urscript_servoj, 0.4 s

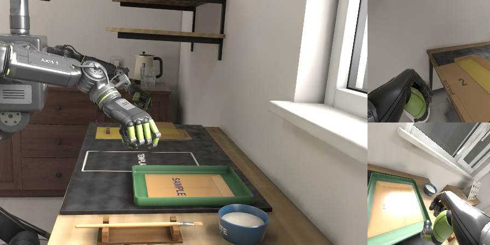R joints 61 110 -70 125 46 -58 83, 365 -541 125, 21 -8 -97, 68 -71 20, 15, tips 17 26 107, 17 68 108, 7 44 75, -10 40 67, -21 39 59. L joints 76 75 -92 95 115 -32 9, 504 310 44, -4 -57 -82, -100 7 1, 0, tips 21 -44 80, 17 -47 124, 6 -44 74, -10 -40 66, -22 -39 60. Torso joints 320. Base. Camera 216 -1454 413, 26 94 -22, 97 -25 6
servoj([1.0686, 1.9278, -1.2174, 2.1846, 0.7997, -1.0039, 1.4483]) # right
rq_move(215) # right
set_thumb([0.017, 0.026, 0.107]) # right
set_index([0.017, 0.068, 0.108]) # right
set_middle([0.007, 0.044, 0.075]) # right
set_ring([-0.010, 0.040, 0.067]) # right
set_little([-0.021, 0.039, 0.059]) # right
servoj([1.3295, 1.3117, -1.6036, 1.6575, 2.0127, -0.5571, 0.1561]) # left
rq_move(255) # left
set_thumb([0.021, -0.044, 0.080]) # left
set_index([0.017, -0.047, 0.124]) # left
set_middle([0.006, -0.044, 0.074]) # left
set_ring([-0.010, -0.040, 0.066]) # left
set_little([-0.022, -0.039, 0.060]) # left
set_torso([0.320])
set_base([0.000, 0.000, 0.0000])

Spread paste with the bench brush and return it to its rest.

servoj([1.0815, 2.1681, -1.3449, 2.1202, 0.7925, -0.7685, 1.4448]) # right
set_ring([-0.010, 0.040, 0.066]) # right
servoj([1.3300, 1.3117, -1.6040, 1.6579, 2.0112, -0.5572, 0.1576]) # left
set_thumb([0.022, -0.045, 0.080]) # left
set_index([0.017, -0.048, 0.125]) # left
set_middle([0.006, -0.043, 0.075]) # left
set_little([-0.022, -0.038, 0.060]) # left
